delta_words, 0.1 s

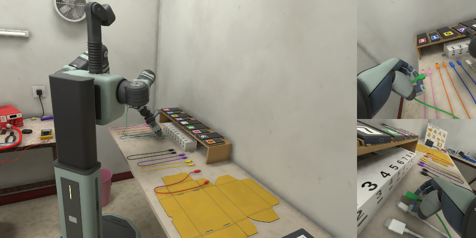R -57 624 1394, 47 87 15, 35 -2 -94, 5, tips 14 26 91, 15 50 92, 5 38 52, -9 36 47. L -291 504 1582, 39 86 -33, -64 -1 -77, 3, tips 15 -27 90, 15 -48 91, 6 -38 52, -9 -36 47. Base. Camera 647, 3 33 94, 100 -8 0

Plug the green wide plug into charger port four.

R right 2 away 1 ccw 1 close 5t501507497i502493496m500500500r500500500 L close 3t500494497i501506496m500500500r500500500 B500500500
